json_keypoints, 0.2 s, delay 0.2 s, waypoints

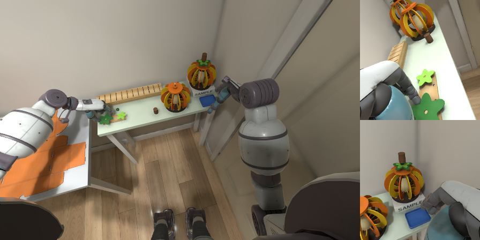R 537 -196 211, 12 46 -88, 88 -46 -12, 119, tips 21 -14 152, 30 130 154, 6 130 155. L 596 403 27, 2 -3 -100, -50 87 -3, 28, tips 21 -24 153, 22 -91 155, 8 -54 92. Base. Camera 114 -4 758, 51 -3 -86, -6 -100 0
{"right": {"points": [522.2, -251.1, 316.9, 476.0, -163.7, 219.7, 598.1, -228.1, 203.1], "thumb": [21.3, -13.6, 151.9], "index": [29.9, 129.6, 153.6], "middle": [5.7, 130.3, 154.5]}, "left": {"points": [593.9, 406.0, 146.8, 584.3, 423.5, 26.0, 608.3, 381.7, 27.7], "thumb": [21.1, -24.1, 153.2], "index": [21.7, -90.9, 155.0], "middle": [8.4, -54.4, 92.5]}, "base": [0.0, 0.0, 0.000]}

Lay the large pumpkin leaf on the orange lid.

{"right": {"points": [522.5, -251.7, 317.4, 476.3, -164.3, 220.2, 598.3, -228.8, 203.6]}, "left": {"points": [593.3, 406.1, 152.7, 588.1, 416.6, 32.2, 604.5, 388.7, 33.4], "thumb": [22.1, -29.1, 152.2], "index": [22.7, -86.9, 154.0], "middle": [8.4, -54.5, 85.5]}, "base": [0.5, 0.4, 0.000]}
